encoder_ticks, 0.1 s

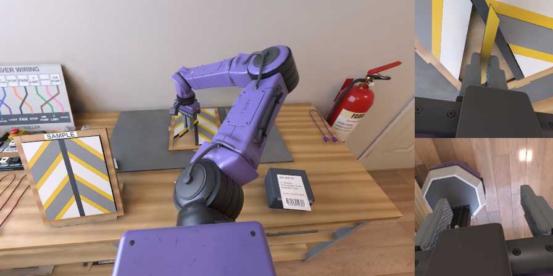R joints 169 -16 -18 130 40 -55 -19, 377 -312 146, 0 0 -100, 0 -100 0, 94. L joints 125 42 -92 100 88 -77 -66, 19 691 63, 0 -1 -100, 76 -65 1, 12. Torso joints 634. Base. Head 86 45. Camera 55 82 592, 5 71 -71, 100 -7 0
3976,1870,1840,3525,2498,1417,1836,94,3471,2530,997,3183,3053,1167,1297,12,634,0,0,2048,3026,2560

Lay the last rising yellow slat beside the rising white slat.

3975,1870,1839,3525,2497,1418,1836,94,3485,2566,976,3170,3059,1172,1242,9,634,0,0,2048,3026,2560
